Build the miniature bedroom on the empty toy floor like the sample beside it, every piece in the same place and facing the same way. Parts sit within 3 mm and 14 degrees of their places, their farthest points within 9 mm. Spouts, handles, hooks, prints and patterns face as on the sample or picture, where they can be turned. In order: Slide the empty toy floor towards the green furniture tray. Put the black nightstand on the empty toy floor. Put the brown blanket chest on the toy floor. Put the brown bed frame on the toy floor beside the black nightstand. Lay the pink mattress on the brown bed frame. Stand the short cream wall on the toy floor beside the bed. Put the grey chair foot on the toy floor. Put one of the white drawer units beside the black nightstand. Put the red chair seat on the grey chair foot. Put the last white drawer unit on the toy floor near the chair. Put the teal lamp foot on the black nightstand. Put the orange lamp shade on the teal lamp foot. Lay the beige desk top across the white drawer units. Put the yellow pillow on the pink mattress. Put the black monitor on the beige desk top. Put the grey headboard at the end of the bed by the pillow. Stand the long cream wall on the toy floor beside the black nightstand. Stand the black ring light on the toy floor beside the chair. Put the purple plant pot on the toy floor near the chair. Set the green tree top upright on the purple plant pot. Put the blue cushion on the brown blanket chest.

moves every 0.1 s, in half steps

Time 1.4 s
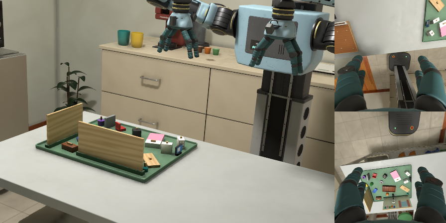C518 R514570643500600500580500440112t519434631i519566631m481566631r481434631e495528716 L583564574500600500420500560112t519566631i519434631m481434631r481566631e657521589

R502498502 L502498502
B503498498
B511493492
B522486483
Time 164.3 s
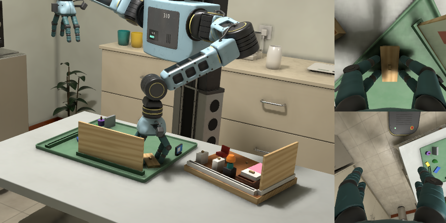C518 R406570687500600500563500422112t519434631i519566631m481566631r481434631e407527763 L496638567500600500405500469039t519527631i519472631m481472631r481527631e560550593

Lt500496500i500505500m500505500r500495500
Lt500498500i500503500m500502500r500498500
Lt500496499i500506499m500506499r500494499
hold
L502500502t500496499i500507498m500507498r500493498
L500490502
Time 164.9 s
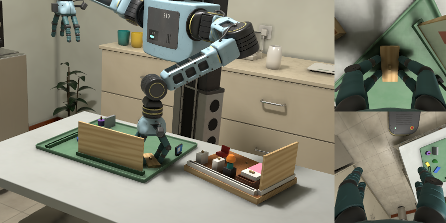C518 R406570687500600500563500422112t519434631i519566631m481566631r481434631e407527763 L496638567500600500405500469035t519524631i519474631m481474631r481525631e560550593

L500474502
L514448499498496500500r500494499
L539422495498490500500
L571414488500480500500
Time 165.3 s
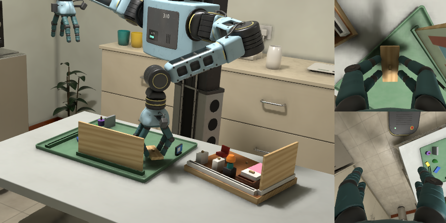C518 R406570687500600500563500422112t519434631i519566631m481566631r481434631e407527763 L499629566500600499406500466034t519524631i519474631m481475631r481525631e564548594

L602422480500470500500
L627442474502460500500
L639464471500454500500
L643480470500454498500
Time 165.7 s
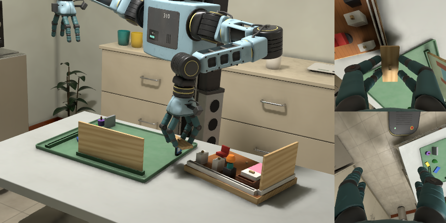C518 R407570687500600500563500422112t519434631i519566631m481566631r481434631e407527763 L520620562499600500416499446034t519524631i519474631m481475631r481525631e582551602

L639494471500456498500
L618506476500464498500
L586516485500476498500e532522531
L551520492500486498500
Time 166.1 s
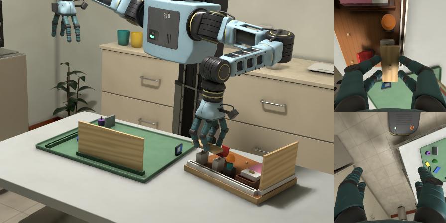C518 R407570687500600500563500422112t519434631i519566631m481566631r481434631e407527763 L538621558499600500428499431034t519524631i519474631m481475631r481525631e592555611

L524516498
hold
hold
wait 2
L500502500500502500500
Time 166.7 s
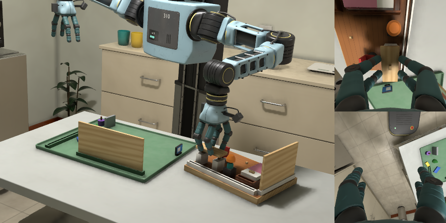C518 R407570687500600500563500422112t519434631i519566631m481566631r481434631e407527763 L540623557500600500429500429034t519524631i519474631m481475631r481525631e593556612

L500506500500504500500
L500508500
L502508502
L502506502
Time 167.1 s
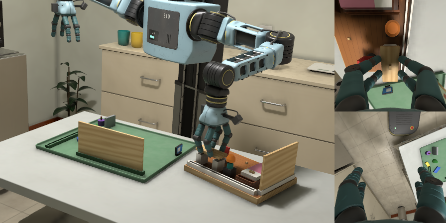C518 R407570687500600500563500422112t519434631i519566631m481566631r481434631e407527763 L540624557500600500428500430034t519524631i519474631m481475631r481525631e593556611

L502506502
L500506502
L500508502
L500508502
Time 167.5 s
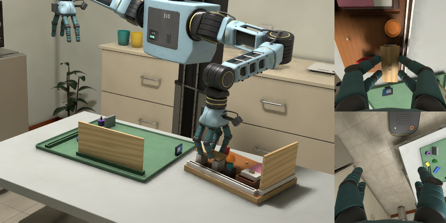C518 R407570687500600500563500422112t519434631i519566631m481566631r481434631e407527763 L540626557500600500428500430034t519524631i519474631m481475631r481525631e593556611

hold
hold
hold
L502504502t500495499i500508499m500508499r500491498
L502510502t500491498i500513497m500513497r500486496
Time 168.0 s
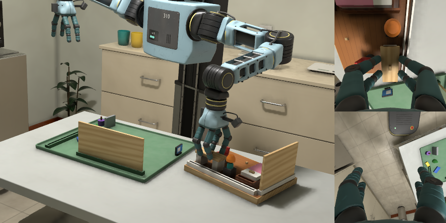C518 R407570687500600500563500422112t519434631i519566631m481566631r481434631e407527763 L540626557500600500428500430034t519524631i519474631m481475631r481525631e592556611

L502510502t500490497i500515496m500515496r500484495
hold
Lm500515496
Li500515496
hold
Lt500493498i500511497m500512497r500489497
L502502502t500498499i500504499m500504499r500496499
L502500502t500501500i500499500m500499500r500501500
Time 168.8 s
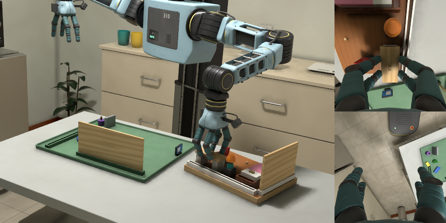C518 R406570687500600500563500422112t519434631i519566631m481566631r481434631e407527763 L540627557500600500428500430033t519524630i519475631m481475631r481524631e592556611

L502498502t500503500i500497500m500497500r500503500
Lt500505500i500495500m500495500r500505500
Lt500506500i500494500m500494500r500506500
Li500497500m500496500
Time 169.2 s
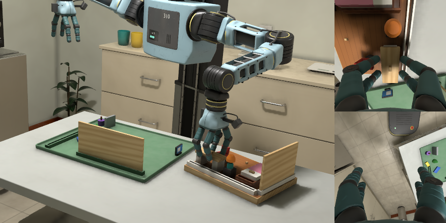C518 R407570687500600500563500422112t519434631i519566631m481566631r481434631e407527763 L540627557500600500428500430043t519529630i519470631m481470631r481529631e593556611

hold
hold
Lt500500501
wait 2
L498482504
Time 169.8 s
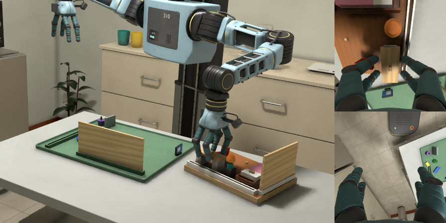C518 R407570687500600500563500422112t519434631i519566631m481566631r481434631e407527763 L540627557500600500428500430046t519531631i519469631m481469631r481532631e593556611

L489466509500502500500
L461458529500508502500
L431462553502514502500
L402476574504522502500
